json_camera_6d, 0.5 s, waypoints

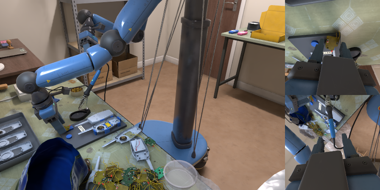R -235 -168 961, 21 96 -20, 31 13 94, 50. L -329 126 826, 23 75 62, -39 -51 76, 44. Base. Camera 552, 0 -87 -49
{"right": {"position": [-0.235, -0.168, 0.961], "rotation": [-0.926, 0.264, 0.271, 0.312, 0.129, 0.941], "gripper": 0.050}, "left": {"position": [-0.329, 0.126, 0.826], "rotation": [-0.891, 0.421, -0.173, -0.391, -0.513, 0.764], "gripper": 0.044}, "base": [0.000, 0.000, 0.000]}

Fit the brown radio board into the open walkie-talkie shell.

{"right": {"position": [-0.235, -0.168, 0.960], "rotation": [-0.926, 0.264, 0.270, 0.312, 0.129, 0.941], "gripper": 0.050}, "left": {"position": [-0.328, 0.135, 0.831], "rotation": [-0.891, 0.419, -0.176, -0.392, -0.514, 0.763], "gripper": 0.044}, "base": [0.000, 0.000, 0.000]}
